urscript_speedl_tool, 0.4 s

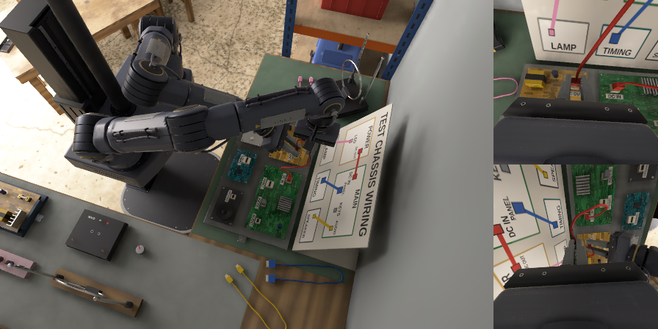R 161 839 458, -2 100 -7, -95 1 32, 2. L 138 969 532, 72 65 -24, -32 0 -95, 17. Base. Camera 1029, -2 90 44, 100 3 0

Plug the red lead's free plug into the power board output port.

speedl(in_tool([-0.032, -0.022, 0.055, 0.00, 0.00, 0.00]), a=5) # right
rq_move(254) # right
speedl(in_tool([-0.001, -0.001, 0.002, 0.00, 0.00, 0.00]), a=5) # left
rq_move(255) # left
set_base([0.000, 0.000, 0.000])
